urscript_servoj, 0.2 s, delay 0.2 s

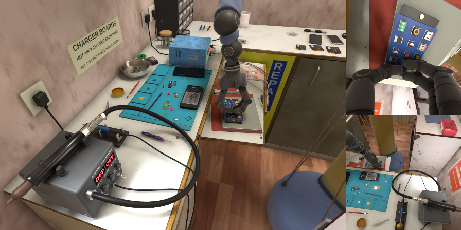R joints 70 67 -109 116 -48 -10 -36, 506 -334 798, -3 29 -96, -98 19 9, 0, tips 0 -13 159, 15 12 161, -15 7 160. Torso joints 853. Base. Camera 943 228 1382, -21 -72 -66, -95 31 -4
servoj([1.2168, 1.1613, -1.9029, 2.0328, -0.8390, -0.1721, -0.6366])
rq_move(255)
set_thumb([0.000, -0.013, 0.159])
set_index([0.015, 0.012, 0.161])
set_middle([-0.015, 0.007, 0.160])
set_torso([0.853])
set_base([0.000, 0.000, 0.0000])

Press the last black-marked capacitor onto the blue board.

servoj([1.2198, 1.1520, -1.9062, 2.0215, -0.8538, -0.1581, -0.6810])
set_thumb([0.000, -0.010, 0.158])
set_index([0.015, 0.007, 0.159])
set_base([0.000, 0.000, -0.0004])
